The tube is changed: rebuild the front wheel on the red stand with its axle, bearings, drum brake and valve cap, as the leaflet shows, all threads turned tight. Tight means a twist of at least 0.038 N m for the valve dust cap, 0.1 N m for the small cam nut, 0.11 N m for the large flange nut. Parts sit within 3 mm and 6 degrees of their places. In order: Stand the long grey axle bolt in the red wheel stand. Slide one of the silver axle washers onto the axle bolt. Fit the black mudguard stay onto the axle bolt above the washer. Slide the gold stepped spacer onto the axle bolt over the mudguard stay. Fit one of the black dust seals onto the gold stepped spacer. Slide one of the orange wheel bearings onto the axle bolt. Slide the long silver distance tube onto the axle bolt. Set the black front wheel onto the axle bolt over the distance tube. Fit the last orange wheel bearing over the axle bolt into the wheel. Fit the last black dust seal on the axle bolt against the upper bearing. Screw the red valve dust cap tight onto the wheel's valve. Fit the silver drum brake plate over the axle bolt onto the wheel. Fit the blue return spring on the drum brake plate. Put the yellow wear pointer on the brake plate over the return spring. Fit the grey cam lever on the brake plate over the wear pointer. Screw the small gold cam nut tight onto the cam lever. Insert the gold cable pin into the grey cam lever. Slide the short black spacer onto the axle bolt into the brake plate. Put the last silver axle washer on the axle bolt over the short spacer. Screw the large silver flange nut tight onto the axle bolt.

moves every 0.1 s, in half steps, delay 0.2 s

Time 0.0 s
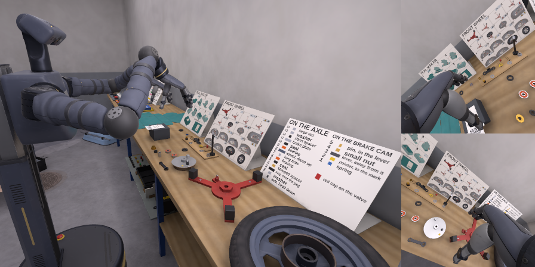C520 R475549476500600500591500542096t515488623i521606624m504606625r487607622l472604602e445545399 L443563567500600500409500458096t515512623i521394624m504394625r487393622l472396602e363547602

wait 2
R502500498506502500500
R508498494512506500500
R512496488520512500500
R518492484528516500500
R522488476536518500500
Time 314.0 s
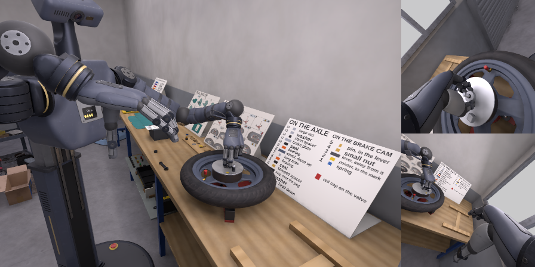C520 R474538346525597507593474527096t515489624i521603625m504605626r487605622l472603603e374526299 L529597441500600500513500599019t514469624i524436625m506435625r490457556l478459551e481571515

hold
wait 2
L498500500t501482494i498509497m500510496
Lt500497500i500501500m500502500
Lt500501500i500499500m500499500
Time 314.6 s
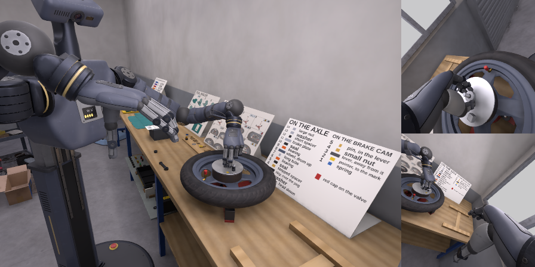C520 R474538346525597507593474527096t515489624i521603625m504605626r487605622l472603603e374526299 L529597441500600500513500599020t515470624i524435625m505435625r490457556l478459551e480571515

Lt500502500i500497500m500497500
Lt500502500i500496500m500496500
Lt500506499i500494500m500494499r500501501l500501501
Lt500509500i500493501m500493500r500501502l501502503
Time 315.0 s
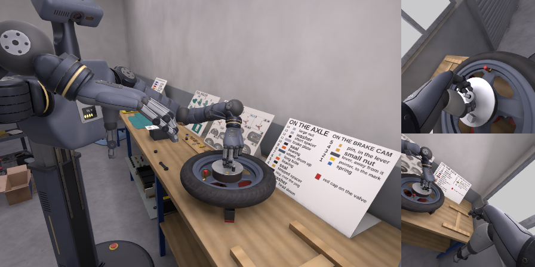C520 R474538346525597507593474527096t515489624i521603625m504605626r487605622l472603603e374526299 L529597441500600500513500599026t515473624i524432625m505432626r490457556l478459551e480571515

Li500495500m501495500r500502506l501502505
Lr500501504
hold
Lm500499500r500500502l500500502
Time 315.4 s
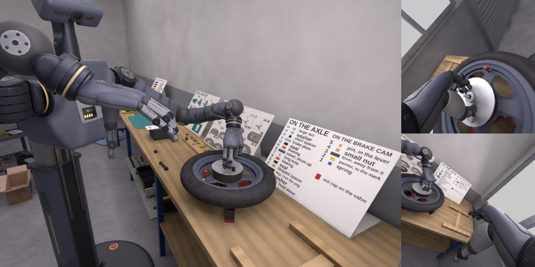C520 R474538346525597507593474527096t515489624i521603625m504605626r487605622l472603603e374526299 L529597441500600500513500599041t514481624i524426625m506425625r490459561l479461555e481571515

hold
Lr500500502l500500502
Lr500500502l500500502
Lr500500502
L500492500r500500502l500500501
L500476500
L506460500
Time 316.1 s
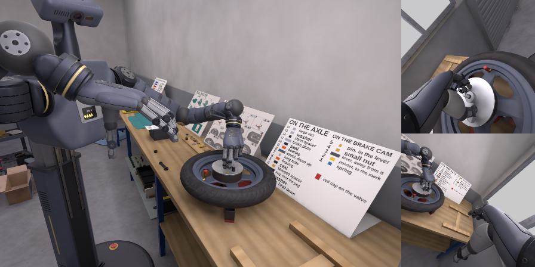C520 R474538346525597507593474527096t515489624i521603625m504605626r487605622l472603603e374526299 L529596441500600500513500599042t514482624i524425625m506424625r490459565l478461559e481571515

L518448498
L534446494
L552456492
L560470492
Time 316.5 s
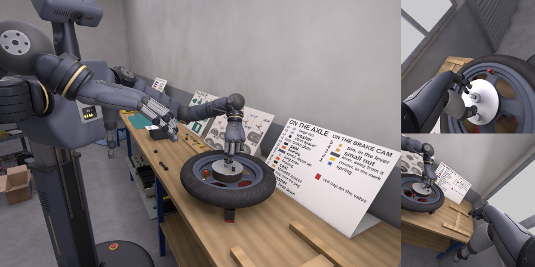C520 R474538346525597507593474527096t515489624i521603625m504605626r487605622l472603603e374526299 L533586440500600500513500599042t514482624i524425625m506424625r490459565l478461559e485566512

L550482494
L532492496
hold
hold
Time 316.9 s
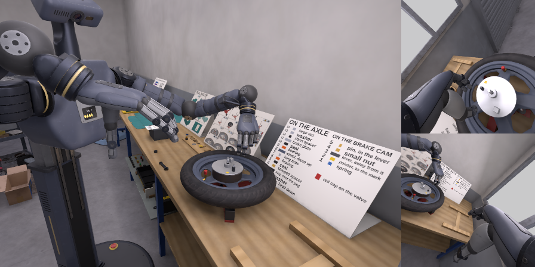C520 R474538346525597507593474527096t515489624i521603625m504605626r487605622l472603603e374526299 L544582439499600500513500599042t515482624i524425625m506424625r490459565l478461559e490560505

hold
L500500500
hold
hold
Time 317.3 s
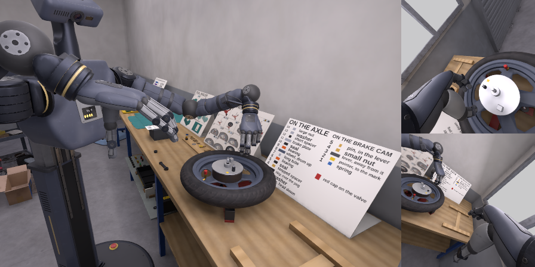C520 R474538346525597507593474527096t515489624i521603625m504605626r487605622l472603603e374526299 L544582439500600500513500599042t515482624i524425625m506424625r490459565l478461559e490560505

L500500500
L502500500
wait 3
Lt500502500i499496501m500503499
Lt500510501i497487502m499516490
Lt500521501i495481501m499526474
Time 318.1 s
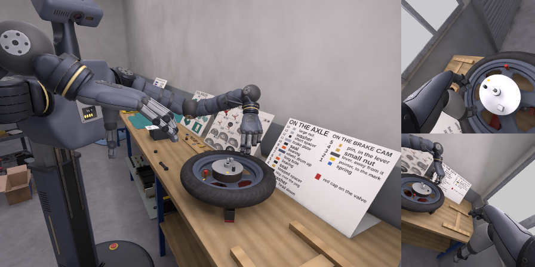C520 R474538346525597507593474527096t515489624i521603625m504605626r487605622l472603603e374526299 L544582439500600500513500599042t515482624i524425625m506425625r490459565l478461559e490559504

Lt501525499i495477498m500527460
Lt501519497i494482497m502514463
Lm501505481
Lm500502493
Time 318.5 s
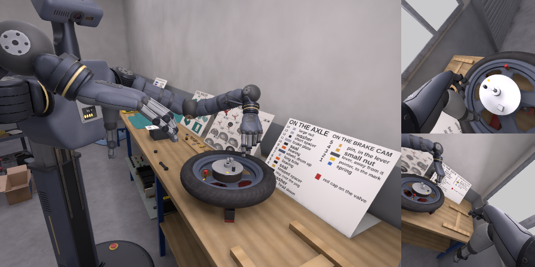C520 R474538346525597507593474527096t515489624i521603625m504605626r487605622l472603603e374526299 L544582439500600500513500599063t515506625i519401625m506455590r490459565l478461559e490559504

Lt500502500m500500496
hold
Lt500496501i500502500
L494504514500496500500t500484502i500510502
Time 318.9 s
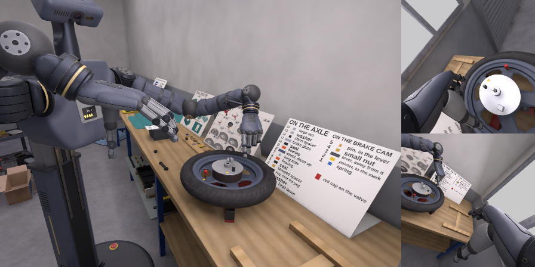C520 R474538346525597507593474527096t515489624i521603625m504605626r487605622l472603603e374526299 L544582439500600500513500599072t515512623i515394624m506457575r490459565l478461559e490559504

L484510536500488502500t500484499i500516500
L474516564500478504500t500487495i500515495
L468520588500468504500t500491489i500513488
L462524604498462506500t501490484i501512484
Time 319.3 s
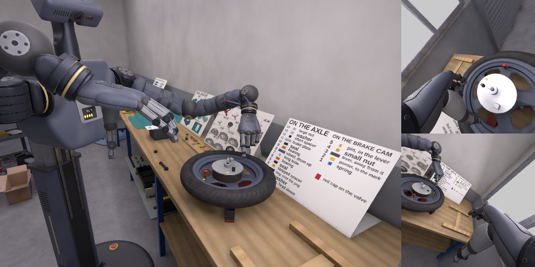C520 R474538346525597507593474527096t515489624i521603625m504605626r487605622l472603603e374526299 L542583444499600500507500600049t515496624i515409625m506457574r490459565l478461559e486563513

L456528610498460506500t501489488i501510489
L456528612498460506500t501488493i501510495
L456528612498460508500t499497499i499500501m500500499
L458528606498462506500t499500499i500501499m499500500
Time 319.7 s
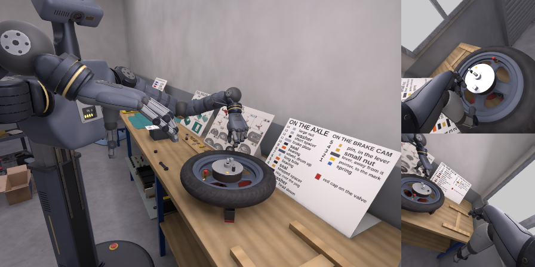C520 R474538346525597507593474528096t515489624i521603625m504605626r487605622l472603603e374526299 L533589467496600498478501598027t517483608i516425608m506457574r490459565l478461559e469566537

L462524596498466506500t500498499i500503499m500500501e414450590
L466522588498468506500i501504499m500500501e424430580
L470520576498472504500t501497500e430444560
L472518566498476504500t500496499i501506498m500500498e436488532
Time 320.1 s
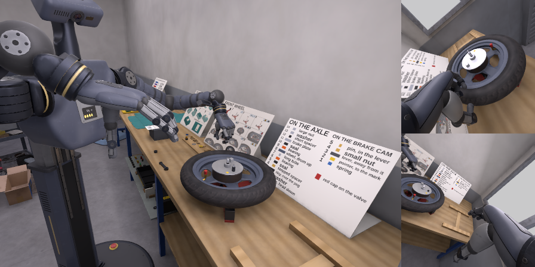C520 R474538346525597507593474528096t515489624i521603625m504605626r487605622l472603603e374526299 L524594489492600494452501588021t516479606i517428608m506457575r490459565l478461559e450556557

L474518566498478504500t500501500i500501500m500500499e434534510
L468524582498472504500t500501500i500499500e418566496
L460530604498464506500t500500501m500500501e402568492
L454532616498458506500t500499500e398554490
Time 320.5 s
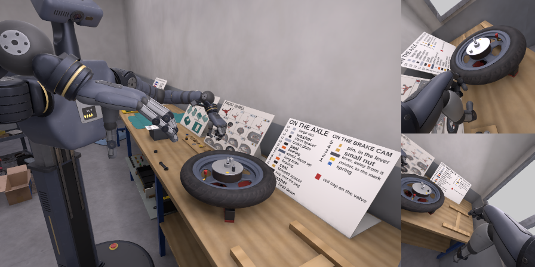C520 R474538346525597507593474527096t515489624i521603625m504605626r487605622l472603603e374526299 L518598504492599490436502577017t517477606i517432607m506457574r490459565l478461559e434561561

L452532618496458506500e404540486
L452532616496458504500e412532482
L452532616496460504500
L452534616496460504500
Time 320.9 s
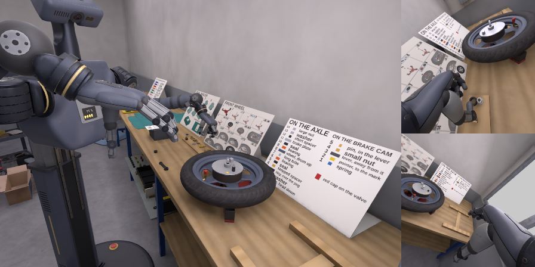C520 R474538346525597507593474528096t515489624i521603625m504605626r487605622l472603603e374526299 L509604529493599484415503553018t517476606i517430607m506457574r490459565l478461559e413570558

L452534614494458504500
L452534614494458504500
L452534614494458504500
L452534614496460502500
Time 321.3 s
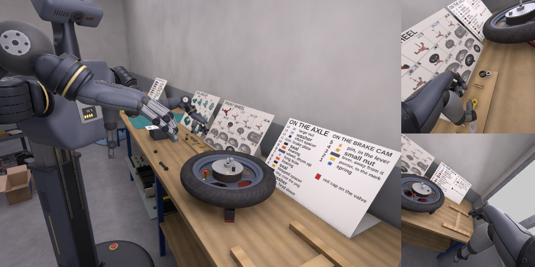C520 R474538346525597507593474528096t515489624i521603625m504605626r487605622l472603603e374526299 L499610554498598478403503524018t517476606i517430607m506457574r490459565l478461559e400574554

L452532614496460500500
L452532612494458500500
L452532612494458500500
L456530606496462500500
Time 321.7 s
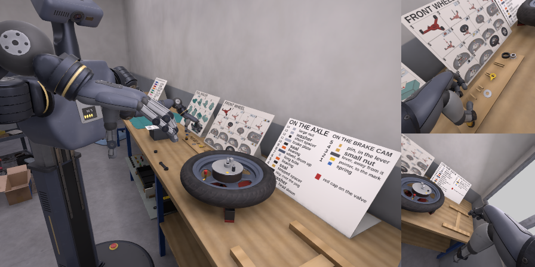C520 R474538346525597507593474527096t515489624i521603625m504605626r487605622l472603603e374526299 L489616579505596474400503493018t517476606i517430607m506457574r490459565l478461559e395576551

L460528594496466500500
L470522572498472500500
L480516550498480500500
L488510526500490500500
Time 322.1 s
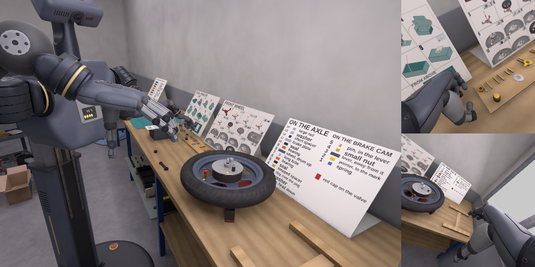C520 R474538346525597507593474527096t515489624i521603625m504605626r487605622l472603603e374526299 L479623603513595473407502463018t517476606i517430607m506457574r490459565l478461559e396576551

L496504508
hold
L500500498500500500500
L500500500
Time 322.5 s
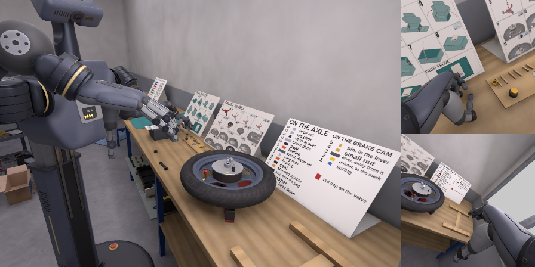C520 R474538346525597507593474527096t515489624i521603625m504605626r487605622l472603603e374526299 L478624606515595473409503459018t517476606i517430607m506457574r490459565l478461559e397576551

L506510500
L514522502500498500500
L512526502
L508526500e508502500
